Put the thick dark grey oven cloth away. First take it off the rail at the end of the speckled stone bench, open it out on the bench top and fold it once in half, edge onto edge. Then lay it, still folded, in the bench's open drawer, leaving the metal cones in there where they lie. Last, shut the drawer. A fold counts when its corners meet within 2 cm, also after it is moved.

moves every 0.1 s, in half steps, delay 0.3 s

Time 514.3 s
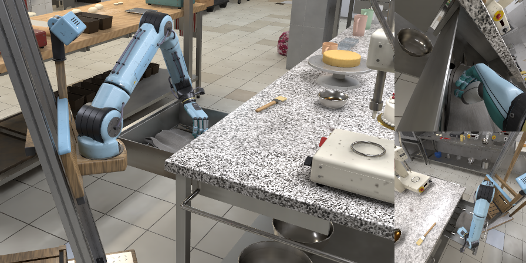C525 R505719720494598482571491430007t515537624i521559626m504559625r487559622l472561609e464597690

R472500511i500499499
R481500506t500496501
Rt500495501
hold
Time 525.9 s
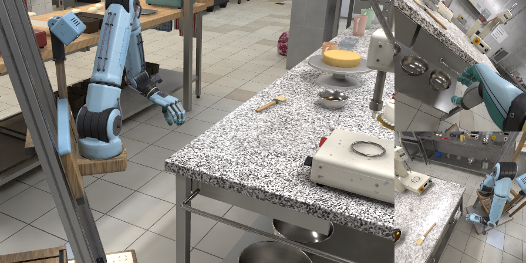C525 R483694698530594483582466453041t515519624i521575625m504575626r487575622l472577609e438572671

hold
hold
hold
hold
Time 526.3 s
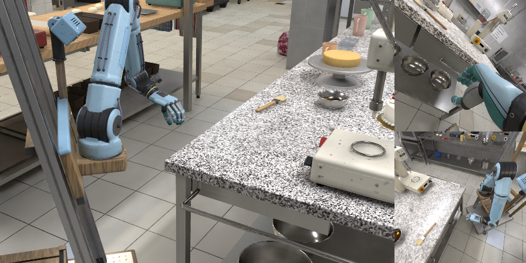C525 R482694698530594483582466453041t515519624i521575625m504575626r487575622l472577609e438572671

hold
hold
hold
hold
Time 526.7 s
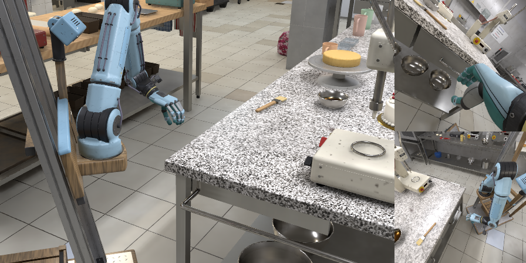C525 R482694698530594483582466453041t515519624i521575625m504575626r487575622l472577609e438572671

done
